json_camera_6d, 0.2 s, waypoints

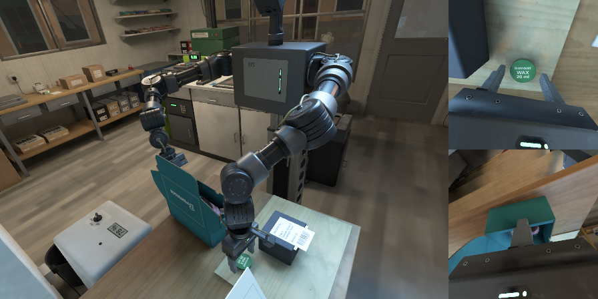R -170 145 935, 40 90 19, 68 -43 59, 0. L 55 330 692, 9 85 52, -68 43 -59, 72. Base. Camera 1500, -8 -85 -52
{"right": {"position": [-0.170, 0.145, 0.935], "rotation": [-0.608, 0.106, 0.787, 0.685, -0.433, 0.587], "gripper": 0.000}, "left": {"position": [0.055, 0.330, 0.692], "rotation": [0.729, 0.298, -0.616, -0.679, 0.430, -0.595], "gripper": 0.072}, "base": [0.000, 0.000, 0.000]}

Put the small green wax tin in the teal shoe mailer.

{"right": {"position": [-0.170, 0.144, 0.935], "rotation": [-0.608, 0.106, 0.787, 0.685, -0.433, 0.587], "gripper": 0.000}, "left": {"position": [0.056, 0.341, 0.699], "rotation": [0.726, 0.301, -0.618, -0.682, 0.429, -0.592], "gripper": 0.072}, "base": [0.000, 0.000, 0.001]}
